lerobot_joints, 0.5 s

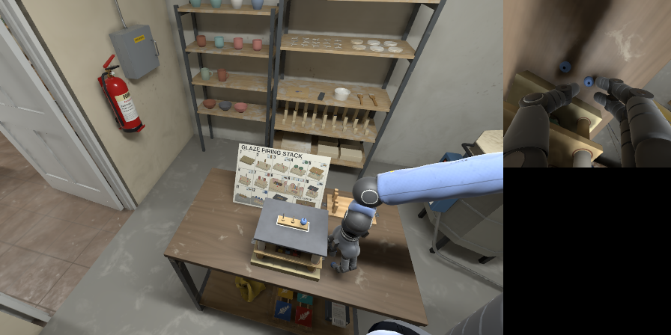R joints 84 72 -126 127 -56 -25 -43, 429 -438 60, 0 -1 -100, -100 -2 0, 26, tips 0 -25 177, 15 23 178, -15 23 178. Torso joints 903. Base. Camera 135 -30 904, 71 -18 -68, -25 -97 0
{"j1.pos": 84.0, "j2.pos": 72.2, "j3.pos": -125.6, "j4.pos": 126.7, "j5.pos": -56.3, "j6.pos": -25.3, "j7.pos": -43.4, "grip.pos": 17, "thumb_x.pos": 0.0, "thumb_y.pos": -24.7, "thumb_z.pos": 176.8, "index_x.pos": 15.2, "index_y.pos": 23.3, "index_z.pos": 178.0, "middle_x.pos": -15.2, "middle_y.pos": 23.3, "middle_z.pos": 178.1, "t1.pos": 903.2, "forward.pos": 0.0, "left.pos": 0.0, "turn_left.pos": 0.0}

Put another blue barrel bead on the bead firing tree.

{"j1.pos": 77.5, "j2.pos": 70.8, "j3.pos": -122.5, "j4.pos": 123.7, "j5.pos": -53.4, "j6.pos": -26.9, "j7.pos": -46.2, "grip.pos": 17, "thumb_x.pos": 0.0, "thumb_y.pos": -25.0, "thumb_z.pos": 176.9, "index_x.pos": 15.2, "index_y.pos": 23.6, "index_z.pos": 178.1, "middle_x.pos": -15.2, "middle_y.pos": 23.6, "middle_z.pos": 178.2, "t1.pos": 904.2, "forward.pos": 0.0, "left.pos": 0.0, "turn_left.pos": 0.0}
